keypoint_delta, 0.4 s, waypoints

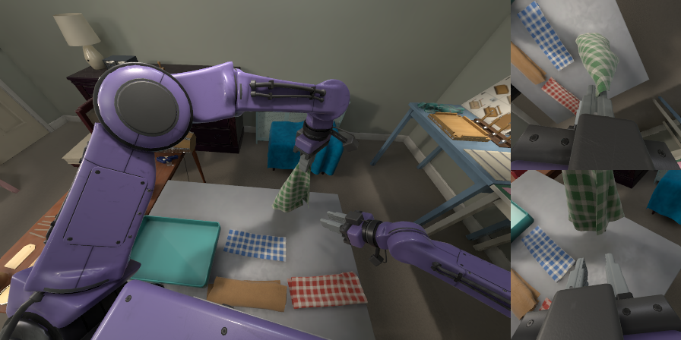R 244 536 253, -51 64 57, 75 0 66, 30. L 154 387 359, 0 100 0, 75 0 66, 5. Base. Camera 729, 0 75 66, 100 0 0

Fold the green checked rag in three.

R500500500 L500500500496500497503500503 B500500500
